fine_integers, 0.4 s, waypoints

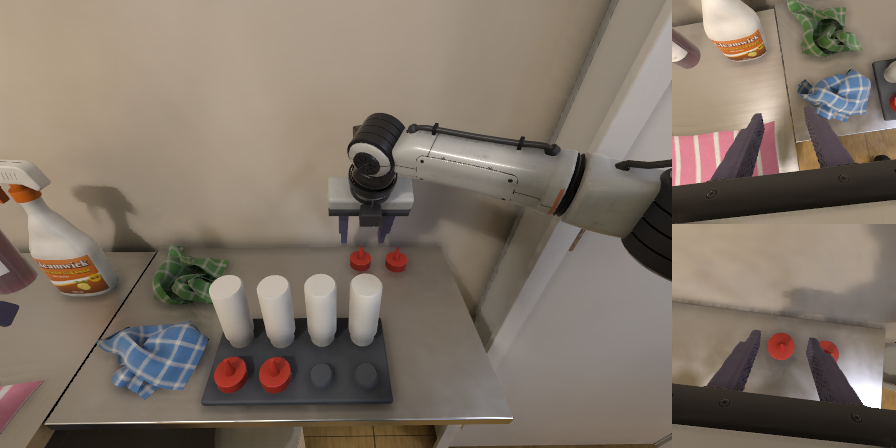R 634 -53 989, 42 0 -91, 0 -100 0, 62. L 372 408 1090, 42 0 -91, 0 -100 0, 55. Base. Head 0 37. Camera 157 0 1379, 80 0 -60, 0 -100 0
63404,-5260,98890,30666,-44,6757,6171,37226,40762,109000,30649,-65,6770,5455,0,0,0,8,6484

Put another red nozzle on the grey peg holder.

63562,-5181,92807,30675,-43,6773,6171,37213,40767,108985,30648,-67,6770,5455,-23,0,0,8,6486
